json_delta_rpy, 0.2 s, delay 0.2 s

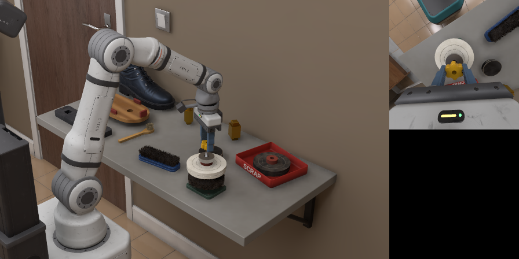R 518 -60 170, -1 -1 -100, 38 92 -1, 39. Base. Camera -727 -1241 1169, 62 62 -48, 71 -71 1

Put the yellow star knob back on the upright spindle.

{"arm": {"position": {"x": -0.5, "y": 0.1, "z": -1.1}, "grip": 0.27}}
